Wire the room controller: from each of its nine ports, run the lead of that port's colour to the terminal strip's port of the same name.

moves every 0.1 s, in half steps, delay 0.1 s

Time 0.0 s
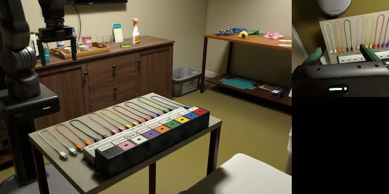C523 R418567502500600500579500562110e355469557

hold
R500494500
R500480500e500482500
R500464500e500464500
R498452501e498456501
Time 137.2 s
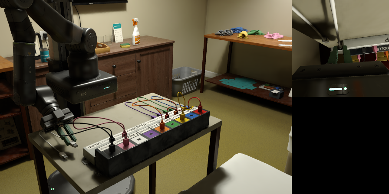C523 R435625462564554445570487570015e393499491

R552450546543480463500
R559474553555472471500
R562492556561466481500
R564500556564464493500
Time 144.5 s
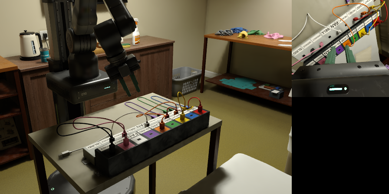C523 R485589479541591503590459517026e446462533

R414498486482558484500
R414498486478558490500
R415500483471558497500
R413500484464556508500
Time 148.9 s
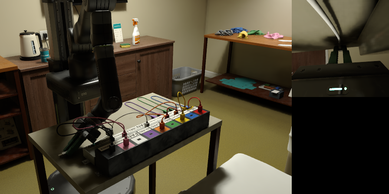C523 R429637455438562452561499421012e461506490

hold
hold
R474476530503504501500
R452450557504506500500
R450420558500506496500
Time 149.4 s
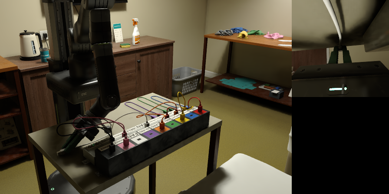C523 R424632461437563454559501420012e458501492

R466402542491504489500
R483394522479498476500
R503392507471492462500
R529392497469486452500
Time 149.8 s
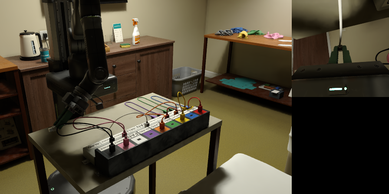C523 R420611466449567445559480422012e447478509

R553398491471482447500
R575426488482478442500
R589456485495476441500
R594482482511476443500
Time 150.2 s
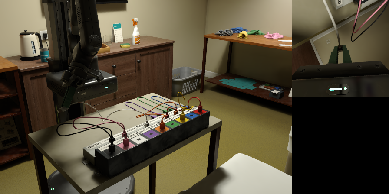C523 R435595463488572431554447435012e439462530

R596494482522474443500
R596498482529470445500
R594500482532468448500
R595502484536470452500
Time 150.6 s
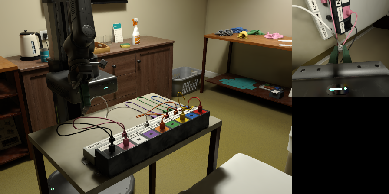C523 R455594460530580449544440433012e435462530

R594498482540472455500
R595498484544470464500
R595498484546470474500
R594500487547470487500
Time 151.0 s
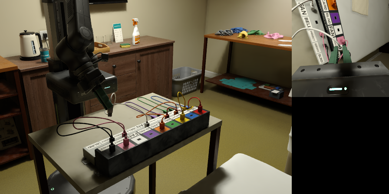C523 R475594456559579484545451425012e438469518

R592504488548470495500
R580516490549472508500
R564532493548476517500
R538556497543484519500
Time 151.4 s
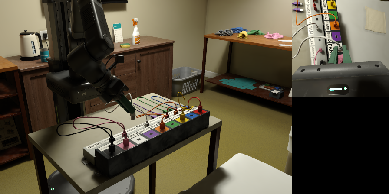C523 R492598453554580525562482423012e450483504

R516574502533490517500
R503566503519496509500
R502544504508498503500
R500520504
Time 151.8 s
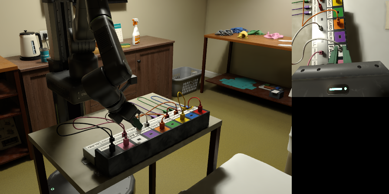C523 R494611453546579541566500425012e456496494

R499506503500500500500
hold
hold
R501508502
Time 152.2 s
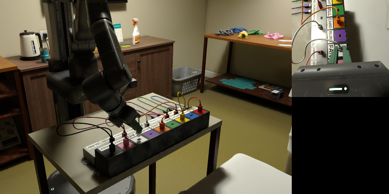C523 R494612453546579541566500425012e456497493

R501516502
R501520502
R501518502
R501520502
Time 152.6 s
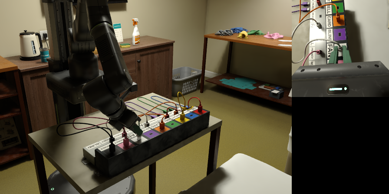C523 R494616453546579541566500425012e456500492

R501524502
R501528502
R502532504
R502528504
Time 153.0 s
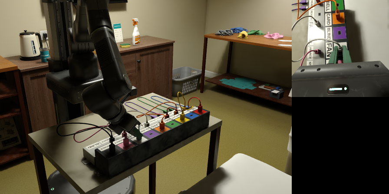C523 R494618453547578542566500425012e457502490

R502526504
R502514504
R502504504
R502500504
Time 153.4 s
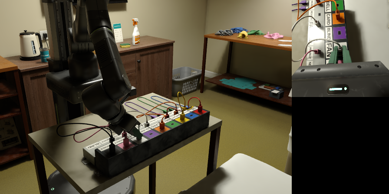C523 R494618453547578541566500425012e456502490

hold
hold
R502510504
R502520504
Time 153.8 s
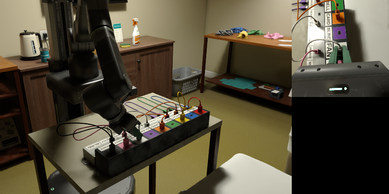C523 R494618453546579541566500425012e457502491

R502530504
R502538504
R502540504
R502536504
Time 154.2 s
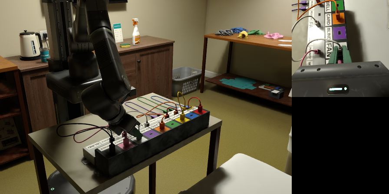C523 R494619453548577542566499425013e456503489

R502516504
R502500504
R502496504
hold
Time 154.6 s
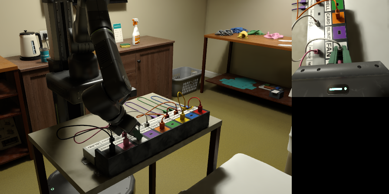C523 R494619453546579541566500425012e457502491

hold
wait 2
R502496504500500500516
hold
hold
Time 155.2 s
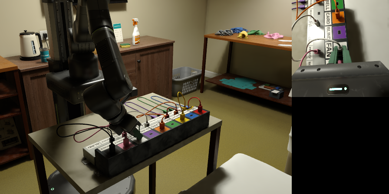C523 R494619453546579541566500425012e457501491

hold
R499498503
hold
hold
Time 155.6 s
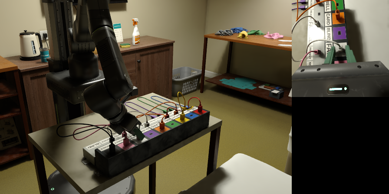C523 R494618453546579541566500425028e457501491

R491484495497502499500
R484460487495504498500
R480430484485506495500
R484408487476506495500
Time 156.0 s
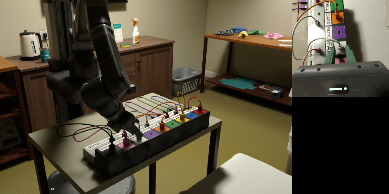C523 R492613451548580538565497424028e453495494

R490398496460504497500
R497400503444502500500
R506424526438498502500
R514458548443494504500
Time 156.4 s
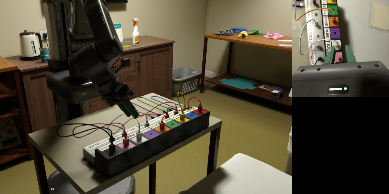C523 R490591452550587504563467430028e449473515

R519484572449490508500
R522494588453486511500
R522498599449484513500
R522500599444484510500
